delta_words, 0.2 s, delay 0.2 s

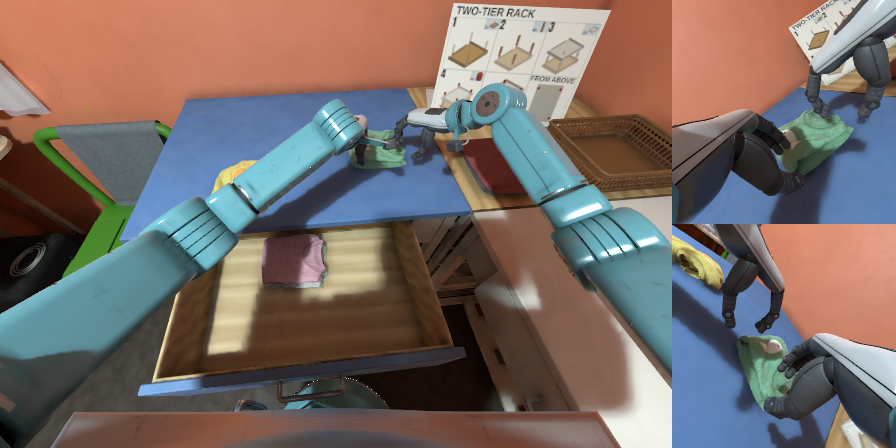R 184 402 524, -15 97 17, -64 -23 74, 42, tips 15 19 124, 21 75 126, 4 76 125. L 67 402 505, 23 95 20, -6 22 -97, 40, tips 15 -19 124, 21 -75 126, 4 -75 125. Base. Head 0 55. Camera 1254, 0 82 57, 100 0 0

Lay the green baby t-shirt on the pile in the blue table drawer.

R left 3 down 6 away 1 cw 1 open 1t500500500i500500500m500500500 L down 6 away 4 tipaway 0 close 1t500500500i500500500m500500500 B500500500 E500500
